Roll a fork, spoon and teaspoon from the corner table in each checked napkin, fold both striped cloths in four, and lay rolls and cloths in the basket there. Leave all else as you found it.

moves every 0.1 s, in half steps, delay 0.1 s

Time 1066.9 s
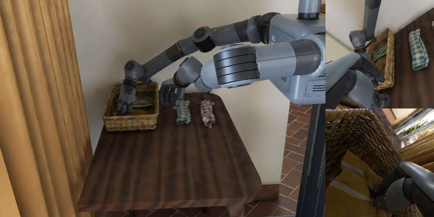C524 R452661590470595499498499400000t516538624i524549625m506549625r487547621e543582613 L505629547482598510543517411025t517474624i525432625m506432625r486432621e540560435

R500506504
hold
hold
R500506502t505532485m500490494
R500504500t504522491i499490496m500498497r499506501
R500502498t502500498i501508500m500514501r499513501
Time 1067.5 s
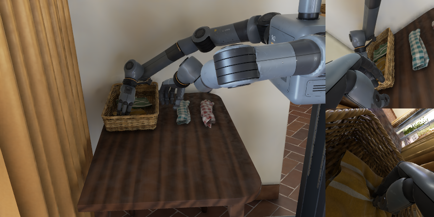C524 R452661591471596500498499400000t516538624i524550625m506549625r487548621e543582613 L505629547482598510543517411025t517474624i525432625m506432625r486432621e540560435

R500498498t501485500i502518500m500518501r498521501
R498494498t501482500i502521499m500520499r499515500
R498490500t500484501i502520499m500512499r499508499
R500488500t500494500i501508500r499505499
R500484500i500501501
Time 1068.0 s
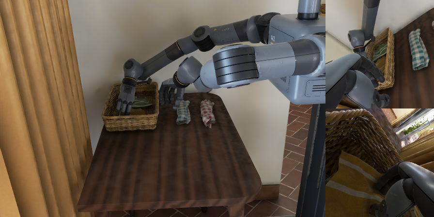C524 R452660591471596500498499400034t517522624i526573624m506571625r486568621e543581613 L504629547482598510543517411025t517474624i525432625m506432625r486432621e539560435

R498480500500498500500
R498474504500496500500
R499466510502496500500e499474506
R499458512502496500500e497468506
R499452512500496500500
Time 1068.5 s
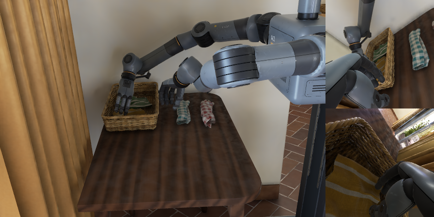C524 R451652592471596500500500400034t517521624i526572625m506572625r485571621e543576614 L504629547482598510543517411025t517474624i525432625m506432625r486432621e540560435

R500452514500496500500
R499470508
R500490504
hold
R500500500
